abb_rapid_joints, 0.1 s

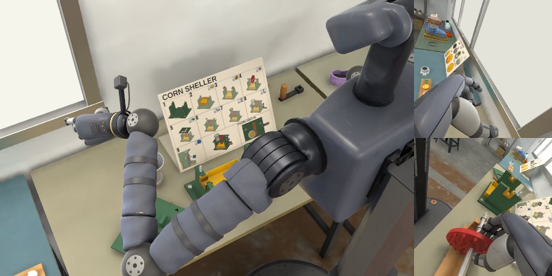R joints 67 76 -115 117 106 -31 -70, 287 -255 922, -8 0 -100, 4 100 0, 34, tips 15 22 125, 21 71 125, 4 71 125, -12 72 122, -28 74 109. L joints 3 62 3 128 13 -79 129, 538 440 1220, 83 -15 -53, -18 -98 0, 51, tips 15 -2 125, 15 -93 125, 6 -44 74, -10 -40 66, -22 -39 60. Torso joints 860. Base. Camera -298 645 2071, 53 -37 -76, -57 -82 1
T_ROB_R: MoveAbsJ [67.1,76.2,-115.4,117.0,106.1,-31.3,-70.1], vmax, fine, tool0;
T_ROB_R: g_MoveTo 33.9;
T_ROB_R: Set_thumb [14.7,22.2,124.8];
T_ROB_R: Set_index [21.0,71.0,125.3];
T_ROB_R: Set_middle [4.1,71.2,125.2];
T_ROB_R: Set_ring [-12.0,71.9,121.8];
T_ROB_R: Set_little [-27.7,74.1,109.1];
T_ROB_L: MoveAbsJ [2.6,61.6,3.1,128.1,13.1,-78.9,128.9], vmax, fine, tool0;
T_ROB_L: g_MoveTo 51.4;
T_ROB_L: Set_thumb [14.8,-1.8,124.5];
T_ROB_L: Set_index [14.8,-92.6,125.1];
T_ROB_L: Set_middle [6.2,-43.7,74.3];
T_ROB_L: Set_ring [-9.8,-39.9,66.2];
T_ROB_L: Set_little [-21.5,-38.9,59.7];
Set_torso [859.8];
Set_base [0.0,0.0,0.0];

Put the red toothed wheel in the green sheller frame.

T_ROB_R: g_MoveTo 28.2;
T_ROB_R: Set_thumb [14.7,28.2,124.8];
T_ROB_R: Set_index [21.0,67.0,125.3];
T_ROB_R: Set_middle [4.1,67.2,125.2];
T_ROB_R: Set_ring [-12.0,66.9,121.8];
T_ROB_R: Set_little [-27.7,70.2,109.1];
T_ROB_L: MoveAbsJ [2.7,61.6,3.0,128.0,13.1,-78.8,128.9], vmax, fine, tool0;
T_ROB_L: g_MoveTo 51.5;
T_ROB_L: Set_thumb [15.4,-2.1,124.8];
T_ROB_L: Set_index [14.7,-91.8,125.1];
T_ROB_L: Set_middle [6.3,-43.7,74.6];
T_ROB_L: Set_ring [-9.9,-40.0,66.1];
T_ROB_L: Set_little [-21.3,-38.9,59.7];
